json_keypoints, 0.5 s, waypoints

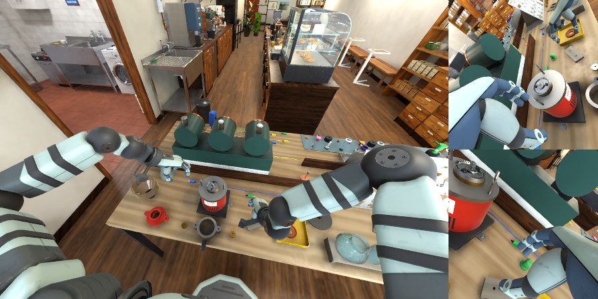R 401 -48 952, 0 22 -98, 100 3 0, 49, tips 13 9 105, 20 70 105, 5 70 105, -9 34 55. L 436 247 1076, -9 -6 -99, -62 79 1, 49, tips 13 -9 105, 20 -70 105, 5 -70 105, -9 -34 55. Base. Head 10 45. Camera 135 16 1563, 69 12 -71, 17 -98 0
{"right": {"points": [401.5, -73.8, 1069.1, 366.7, -48.4, 951.9, 435.5, -46.6, 952.0], "thumb": [12.6, 8.6, 104.6], "index": [19.9, 69.9, 105.3], "middle": [5.0, 70.0, 105.4], "ring": [-8.5, 34.3, 55.5]}, "left": {"points": [446.6, 253.4, 1195.6, 414.7, 273.7, 1076.6, 457.3, 219.5, 1076.0], "thumb": [12.7, -8.6, 104.5], "index": [19.8, -70.0, 105.4], "middle": [5.2, -70.2, 105.2], "ring": [-8.5, -33.7, 55.1]}, "base": [0.0, 0.0, 0.000], "head": [0.176, 0.784]}

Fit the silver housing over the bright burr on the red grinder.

{"right": {"points": [361.0, 33.5, 974.5, 324.9, 73.9, 862.0, 393.8, 76.3, 861.9], "thumb": [12.6, 8.7, 104.5], "index": [20.0, 70.4, 105.3], "middle": [5.0, 70.1, 105.1], "ring": [-8.5, 34.3, 55.1]}, "left": {"points": [395.1, 230.4, 1115.9, 346.8, 222.2, 1001.0, 404.1, 183.5, 1000.5], "thumb": [12.7, -8.4, 104.5], "index": [19.9, -70.0, 105.5], "middle": [5.2, -70.7, 105.2], "ring": [-8.5, -33.8, 55.1]}, "base": [-0.1, 0.1, 0.000]}
